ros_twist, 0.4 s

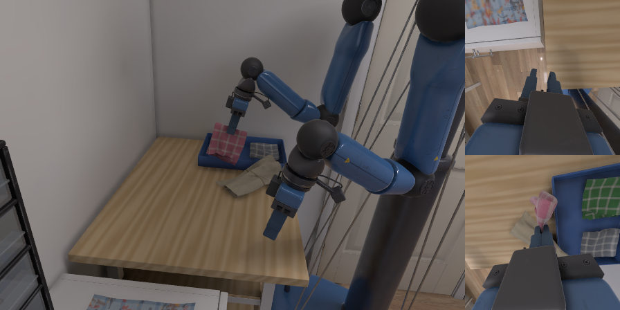R 454 -192 180, 24 2 -97, -5 -100 -3, 4. L 362 300 151, 26 0 -97, -33 -94 -8, 24. Base. Camera 480 828 583, -3 -90 -44, -100 0 6

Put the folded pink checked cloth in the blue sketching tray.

right_twist: {linear: {x: -0.053, y: -0.106, z: -0.001}, angular: {x: -0.06, y: 0.02, z: -0.03}}
right_gripper: {position: 0.004}
left_twist: {linear: {x: 0.000, y: 0.000, z: 0.000}, angular: {x: 0.00, y: 0.00, z: 0.00}}
left_gripper: {position: 0.024}
cmd_vel: {linear: {x: 0.000, y: 0.000}, angular: {z: 0.000}}
